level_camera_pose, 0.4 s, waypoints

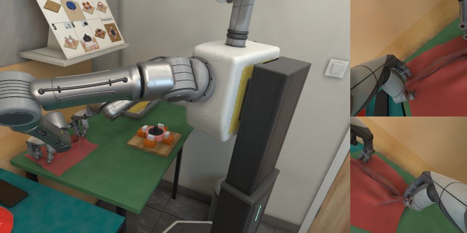R -379 651 996, 0 100 0, -91 0 40, 0, tips 17 44 134, 26 60 136, 7 60 135, -11 47 60. L -478 671 827, -1 100 0, 91 1 -41, 42, tips 14 -22 134, 25 -80 135, 7 -80 135, -11 -44 70. Base. Camera 696, 5 46 89, 100 -10 0
R405663499500600500409500540000t500500500i500500500m500500500r500500500 L381668457499600500591501459042t500500500i500500500m500500500r500500500 B500500500

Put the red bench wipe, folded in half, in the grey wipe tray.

Rt502517493i498489495m500492496 L381668456499600500591501459045t499502500i500499500m500499500r500500501
